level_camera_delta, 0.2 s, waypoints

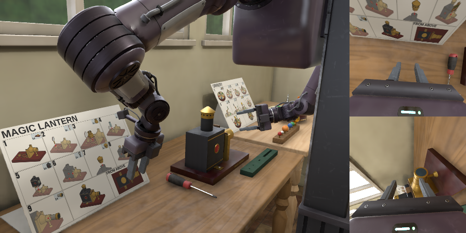R 295 333 1231, -97 22 6, 21 96 -15, 62. L -100 358 758, -24 95 21, 59 -3 80, 37. Base. Camera 1292, 0 25 97, 100 -2 0

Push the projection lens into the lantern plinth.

R500498499500500501500 L500500500 B500500500
